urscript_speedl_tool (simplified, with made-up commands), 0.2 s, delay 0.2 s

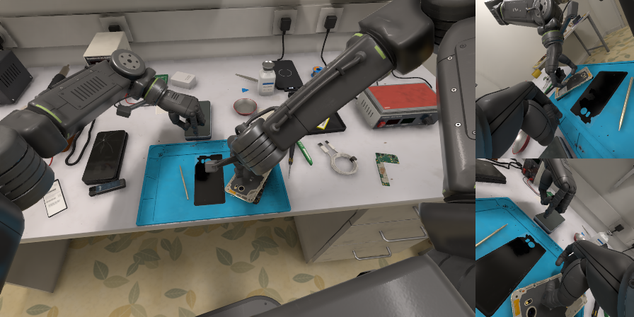R -6 449 327, -5 100 0, -20 -1 98, 18, tips 14 18 90, 14 61 92, 5 36 62, -8 33 55, -18 33 48. L -107 421 408, 27 96 -6, -94 28 21, 0, tips 17 -37 67, 15 -41 105, 5 -36 62, -8 -34 55, -18 -32 50. Base. Head -17 52. Camera 493, 0 79 61, 100 0 0

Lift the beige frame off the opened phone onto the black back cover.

right: speedl(in_tool([-0.031, -0.042, -0.010, 0.04, -0.04, -1.20]), a=5)
right: rq_move(198)
right: set_thumb([0.000, 0.000, 0.000])
right: set_index([0.000, 0.000, 0.000])
right: set_middle([0.000, 0.000, 0.000])
right: set_ring([0.000, 0.000, 0.000])
right: set_little([-0.001, 0.000, 0.005])
left: speedl(in_tool([-0.003, 0.000, 0.003, 0.00, 0.00, 0.00]), a=5)
left: rq_move(255)
left: set_thumb([0.000, 0.000, 0.000])
left: set_index([0.000, 0.000, 0.000])
left: set_middle([0.000, 0.000, 0.000])
left: set_ring([0.000, 0.000, 0.000])
left: set_little([0.000, 0.000, 0.000])
set_base([0.000, 0.000, 0.00])
set_head([0.00, 0.00])
